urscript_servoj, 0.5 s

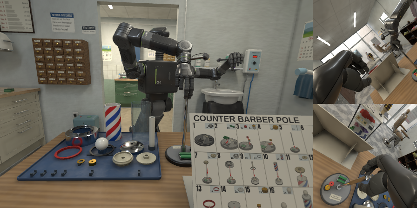R joints 127 26 -123 93 -96 75 -86, 554 -161 295, -1 -1 -100, 86 -51 -1, 21, tips 15 29 125, 24 64 125, 6 64 125, -10 41 64, -21 39 57. L joints 48 83 -23 112 133 -40 -41, 443 269 426, 48 -51 -71, -39 60 -70, 16, tips 15 -31 124, 21 -62 125, 4 -62 126, -12 -62 122, -28 -65 109. Torso joints 311. Base. Camera 1067 -584 397, -86 46 -22, 47 88 2
servoj([2.2237, 0.4457, -2.1509, 1.6250, -1.6701, 1.3080, -1.4936]) # right
rq_move(200) # right
set_thumb([0.015, 0.029, 0.125]) # right
set_index([0.024, 0.064, 0.125]) # right
set_middle([0.006, 0.064, 0.125]) # right
set_ring([-0.010, 0.041, 0.064]) # right
set_little([-0.021, 0.039, 0.057]) # right
servoj([0.8335, 1.4542, -0.3991, 1.9622, 2.3293, -0.6936, -0.7079]) # left
rq_move(213) # left
set_thumb([0.015, -0.031, 0.124]) # left
set_index([0.021, -0.062, 0.125]) # left
set_middle([0.004, -0.062, 0.126]) # left
set_ring([-0.012, -0.062, 0.122]) # left
set_little([-0.028, -0.065, 0.109]) # left
set_torso([0.311])
set_base([0.000, 0.000, 0.0000])

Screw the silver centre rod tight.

servoj([2.1247, 0.7181, -2.0085, 1.6648, -1.5525, 0.9129, -2.5200]) # right
rq_move(234) # right
set_thumb([0.015, 0.036, 0.125]) # right
set_index([0.024, 0.058, 0.125]) # right
set_middle([0.006, 0.058, 0.125]) # right
set_ring([-0.010, 0.041, 0.066]) # right
set_little([-0.021, 0.039, 0.060]) # right
servoj([0.8311, 1.4560, -0.3979, 1.9606, 2.3332, -0.6939, -0.7121]) # left
set_index([0.021, -0.063, 0.126]) # left
set_middle([0.004, -0.063, 0.126]) # left
set_base([0.000, 0.000, 0.0001])
